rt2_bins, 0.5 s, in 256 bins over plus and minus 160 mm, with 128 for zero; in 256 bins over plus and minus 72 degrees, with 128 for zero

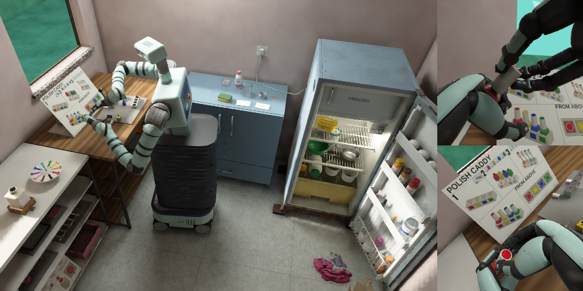R 508 42 988, 68 59 -44, 38 -79 -47, 11, tips 13 26 104, 20 49 105, 5 50 105. L 545 28 933, 39 -81 -45, -85 -13 -50, 1, tips 12 -15 104, 16 -27 65, 5 -29 59. Base. Camera -283 1532 2125, 2 -74 -67, -100 -5 3

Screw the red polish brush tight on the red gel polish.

0 128 129 128 124 134 131 200 127 116 131 129 136 130 128 134 130 128 128 128 128 128 128 243 128 128 128 129 126 124 128 127 127 128 128 128
